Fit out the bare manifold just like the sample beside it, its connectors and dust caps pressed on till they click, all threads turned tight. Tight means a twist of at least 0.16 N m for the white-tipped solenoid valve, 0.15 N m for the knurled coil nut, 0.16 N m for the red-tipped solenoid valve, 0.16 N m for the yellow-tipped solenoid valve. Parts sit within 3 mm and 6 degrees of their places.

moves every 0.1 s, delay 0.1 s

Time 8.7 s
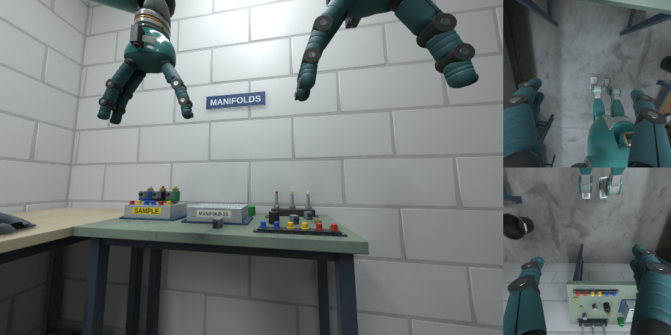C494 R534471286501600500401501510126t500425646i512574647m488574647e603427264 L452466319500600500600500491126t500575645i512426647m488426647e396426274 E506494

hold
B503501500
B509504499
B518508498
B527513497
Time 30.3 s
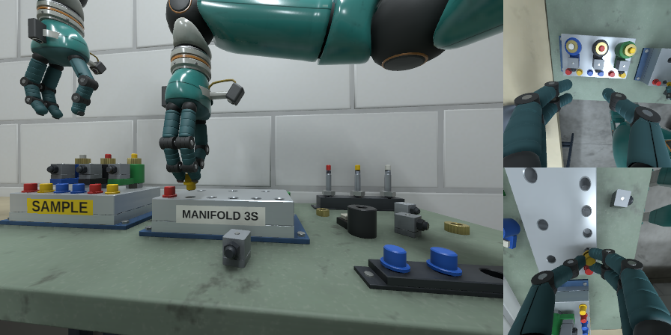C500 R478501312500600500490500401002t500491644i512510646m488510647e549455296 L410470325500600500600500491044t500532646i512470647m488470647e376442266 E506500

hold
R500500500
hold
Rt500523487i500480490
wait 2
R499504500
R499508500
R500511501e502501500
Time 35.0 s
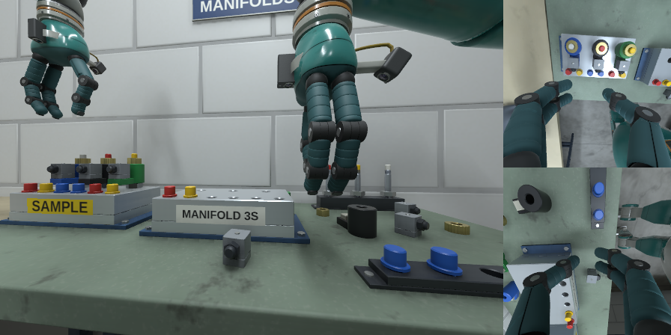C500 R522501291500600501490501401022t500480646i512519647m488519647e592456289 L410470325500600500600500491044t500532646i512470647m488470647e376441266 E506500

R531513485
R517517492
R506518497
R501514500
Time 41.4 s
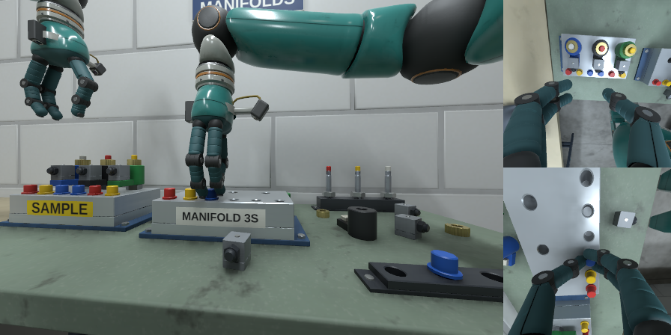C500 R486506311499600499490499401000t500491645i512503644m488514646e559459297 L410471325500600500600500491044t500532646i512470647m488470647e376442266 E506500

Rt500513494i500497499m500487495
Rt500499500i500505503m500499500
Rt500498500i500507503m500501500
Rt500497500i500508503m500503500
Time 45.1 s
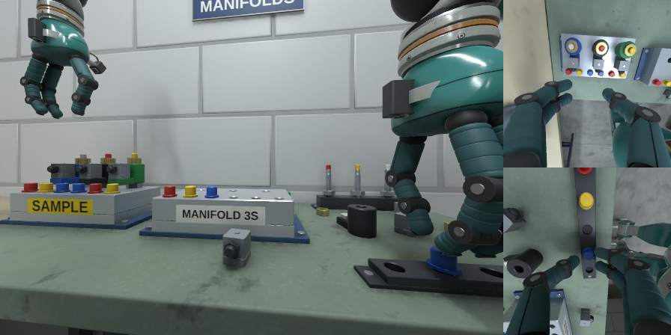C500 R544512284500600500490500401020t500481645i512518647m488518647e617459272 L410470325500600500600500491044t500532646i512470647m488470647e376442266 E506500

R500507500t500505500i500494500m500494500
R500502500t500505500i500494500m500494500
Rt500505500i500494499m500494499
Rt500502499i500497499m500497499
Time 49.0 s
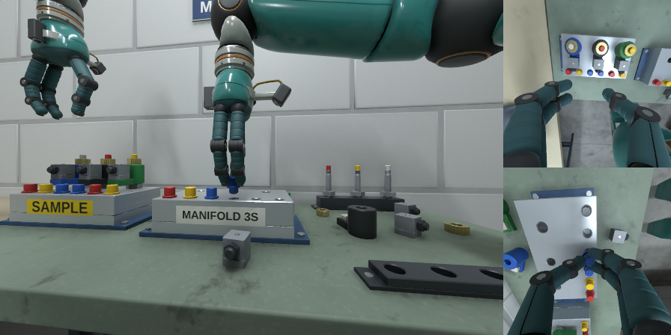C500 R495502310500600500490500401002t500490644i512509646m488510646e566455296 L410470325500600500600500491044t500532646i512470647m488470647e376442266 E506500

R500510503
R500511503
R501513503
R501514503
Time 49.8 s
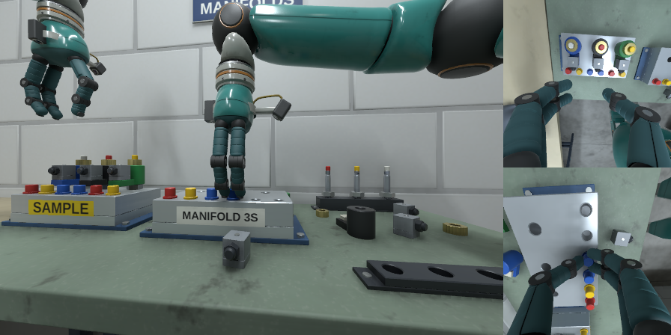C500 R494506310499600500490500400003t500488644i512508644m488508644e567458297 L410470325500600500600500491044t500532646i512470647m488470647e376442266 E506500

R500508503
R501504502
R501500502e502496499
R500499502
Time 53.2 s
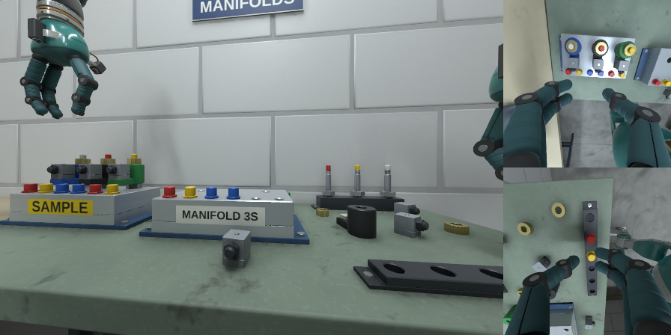C500 R571503282500600500490500401022t500480645i512519646m488519647e633452243 L410470325500600500600500491044t500532646i512470647m488470647e376442266 E506500

R506517499
R501513500
R499507500
hold
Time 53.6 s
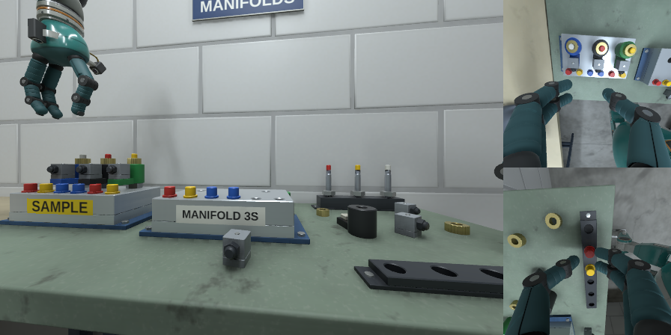C500 R574510281500600500490500400022t500480645i512519646m488519647e635453238 L410470325500600500600500491044t500532646i512470647m488470647e376442266 E506500

R500500501
hold
hold
hold
R500505499
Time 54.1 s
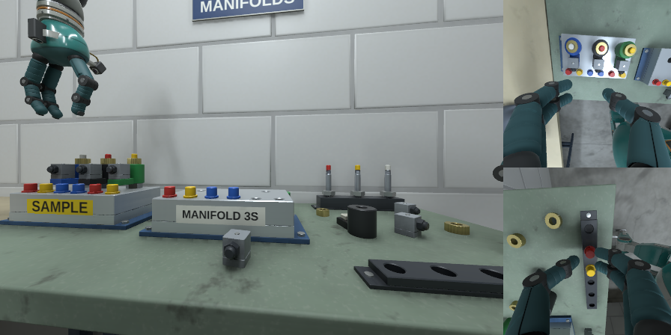C500 R574510281500600500490500400022t500480645i512519646m488519647e635453238 L410470325500600500600500491044t500532646i512470647m488470647e376442266 E506500

R500511498t500504500i500496500m500496500
R500514498t500505500i500495500m500495500
R500513499t500505500m500495500
R500508500t500505500i500495500m500495500
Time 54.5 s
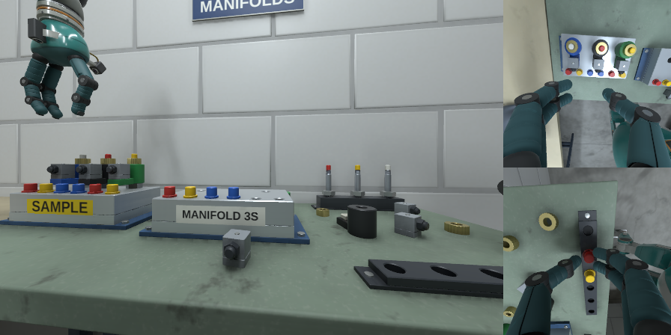C500 R574515281500600500490500400013t500484645i512515647m488515647e635454238 L410470325500600500600500491044t500532646i512470647m488470647e376442266 E506500

Rt500505500i500495500m500495500
Rt500505500i500495500m500495500
Rt500499500i500495500m500499500
Rt500502499i500499499m500497499
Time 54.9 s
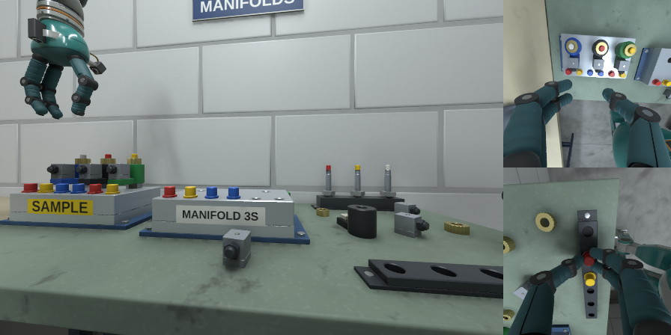C500 R574516281500600500490500400007t500487646i512511647m488512647e635454238 L410470325500600500600500491044t500532646i512470647m488470647e376442266 E506500

Rt500506497i500497498m500495497
Rt500508497i500497498m500495498
R500499500m500495498
R500494500i500496499m500494498
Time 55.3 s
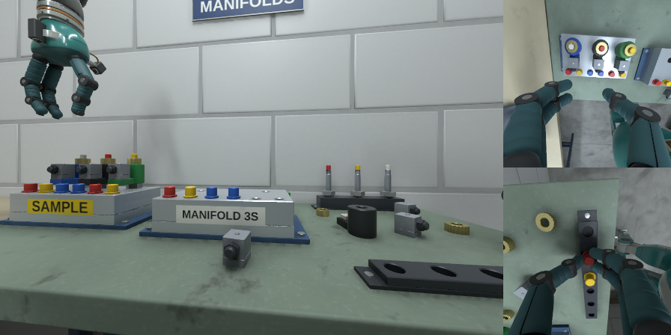C500 R574516281500600500490500400006t500488645i512511646m488512647e635454238 L410470325500600500600500491044t500532646i512470647m488470647e376442266 E506500

R500489500
R500488500i500495498
R500489500
R500493500
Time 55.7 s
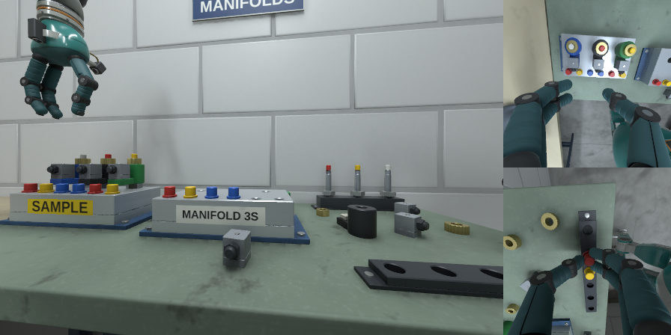C500 R574511281500600500490500400006t500488645i512511647m488512647e635453238 L410470325500600500600500491044t500532646i512470647m488470647e376442266 E506500

hold
hold
R499493501t500508497i500494498m500492497
R495486502t500515493i500489495m500487494
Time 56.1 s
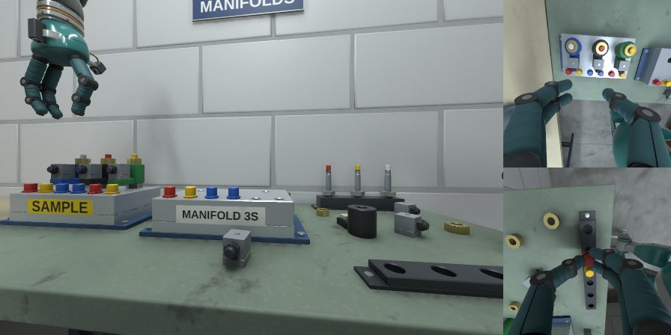C500 R574509281500600500490500400006t500488645i512511646m488512647e635453238 L410470325500600500600500491044t500532646i512470647m488470647e376442266 E506500

R481484507t500521489i500484493m500482492
R466485513e484505546
R455488518m500481492e474504558
R449490521m500481491e464503562
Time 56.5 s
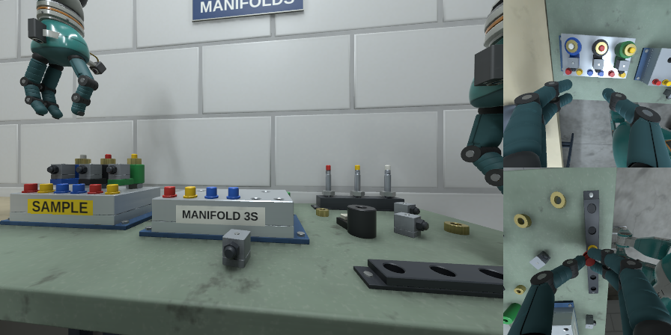C500 R561503286500600500490500401003t500490644i512509646m488512647e628454255 L410470325500600500600500491044t500532646i512470647m488470647e376442266 E506500

R446491521e458502559
R446492521500500500500e454499552
R446492521
R446492521
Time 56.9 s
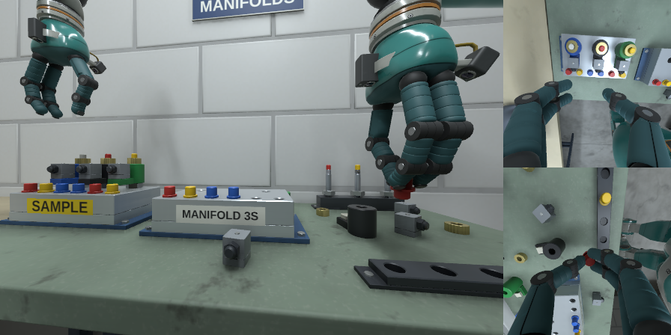C500 R537499296500600500490500401002t500490644i512509646m488511647e608454279 L410470325500600500600500491044t500532646i512470647m488470647e376442266 E506500

R446492521t500521489i500485493m500479490
R446491521t500523487i500483492m500477489
R449492520e450492519
R453494518m500477488e455492514
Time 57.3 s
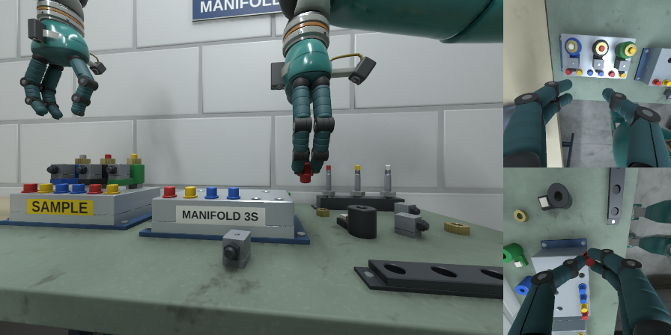C500 R514495305501600500490500401002t500490644i512508645m488511647e585452291 L410470325500600500600500491044t500532646i512470647m488470647e376442266 E506500

R466501513
R479509508
R491514505
R498514501
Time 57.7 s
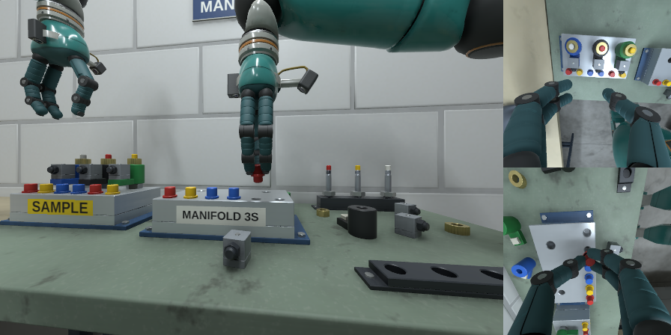C500 R503498309500600500490500401002t500490644i512508645m488511647e574453294 L410470325500600500600500491044t500532646i512470647m488470647e376442266 E506500

R500509500
R500504500
hold
hold
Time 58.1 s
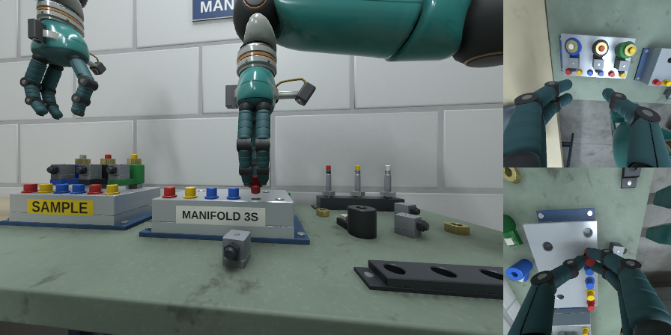C500 R503501309500600500490500401002t500490644i512508645m488511647e574455295 L410470325500600500600500491044t500532646i512470647m488470647e376442266 E506500

R501500500
hold
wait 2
R500504499
R500508498
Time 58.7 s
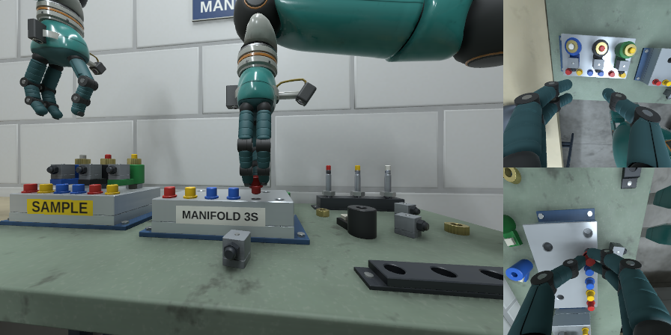C500 R503501309500600500490500401002t500490644i512508645m488511647e575455295 L410470325500600500600500491044t500532646i512470647m488470647e376442266 E506500

R500510500
R501510503
R501511503
R501512502i500484492m500476487
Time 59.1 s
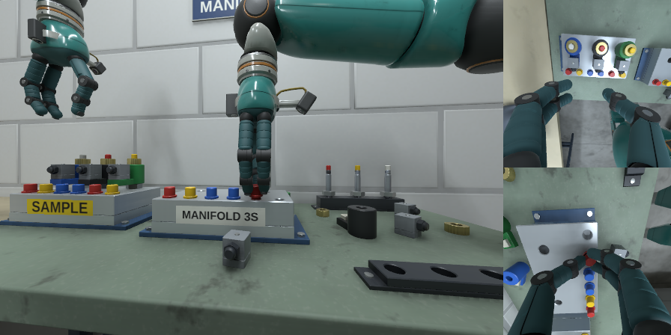C500 R503505309500600500490500400002t500491644i512508645m488512647e575457295 L410470325500600500600500491044t500532646i512470647m488470647e376442266 E506500

R501515502
R501517502t500524486i500483492m500478490
R501518502
hold
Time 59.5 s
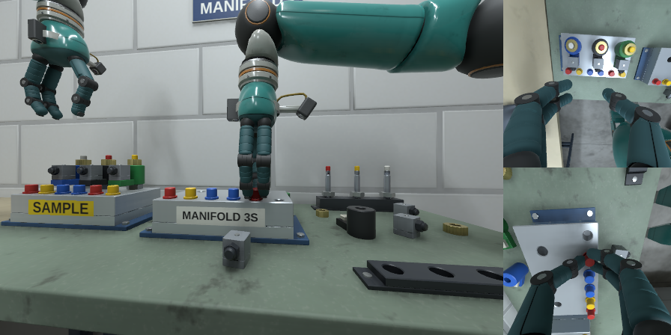C500 R503506310499600500490500400002t500490644i512508644m488512646e576458295 L410470325500600500600500491044t500532646i512470647m488470647e376442266 E506500

R501514503
R501509502
R501504502
R501501502
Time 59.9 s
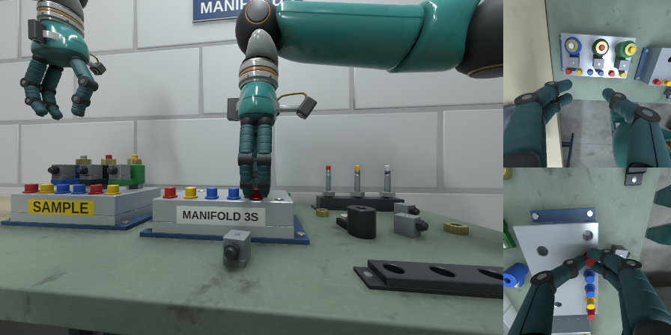C500 R503505309499600499490499401002t500491644i512508645m488512646e575458295 L410470325500600500600500491044t500532646i512470647m488470647e376442266 E506500

R500500502
hold
hold
hold
Rt500512494i500491496m500488495
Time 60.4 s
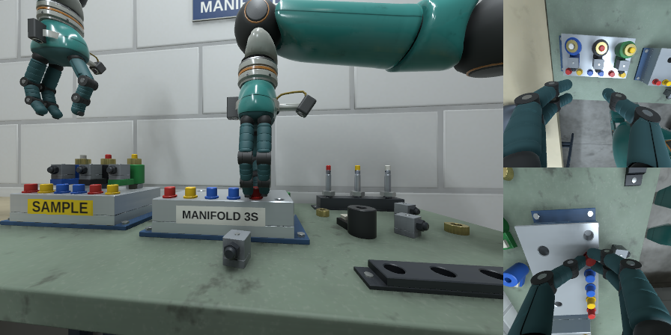C500 R503505309500600499490499401002t500491644i512508645m488512647e575458295 L410470325500600500600500491044t500532646i512470647m488470647e376442266 E506500

R501501501t500499500i500499500m500499500
Rt500499500i500501500m500501500
Rt500498500i500503500m500503500
Rt500497500i500504500m500504500
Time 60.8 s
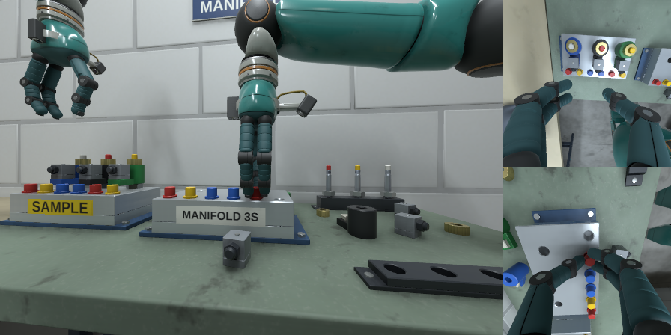C500 R503505310500600500490500401006t500488645i512509645m488514647e575458295 L410470325500600500600500491044t500532646i512470647m488470647e376442266 E506500

Rt500494500i500508501m500506500
Rt500494500i500510501m500506500
Rt500495501i500510502
Ri500504501m500501500
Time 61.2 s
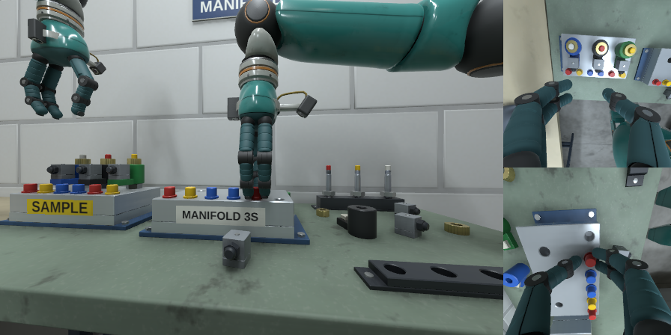C500 R503505310500600500490500401019t500482645i512517646m488520647e575458295 L410470325500600500600500491044t500532646i512470647m488470647e376442266 E506500

Rm500499500
R499496500t500499500i500499500m500498500
R499490500e498491499
R504484498e503487497
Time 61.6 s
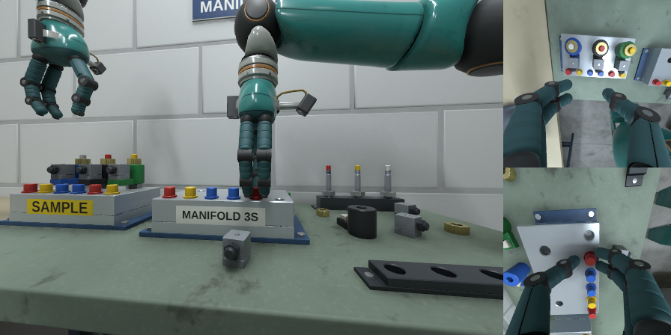C500 R503504310500600500490500401022t500480646i512519647m488520647e575457295 L410470325500600500600500491044t500532646i512470647m488470647e376442266 E506500

R511480495
R523483490
R537495484
R546503480
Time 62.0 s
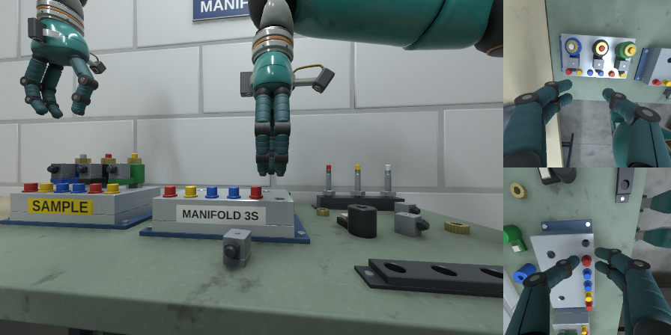C500 R513497305500600501490500401021t500480645i512519647m488519647e585453291 L410470325501600500600500491044t500532646i512470647m488470647e377442266 E506500

R550506478
R551506477e550502473
R551505477e548500468
R551505477e547501463
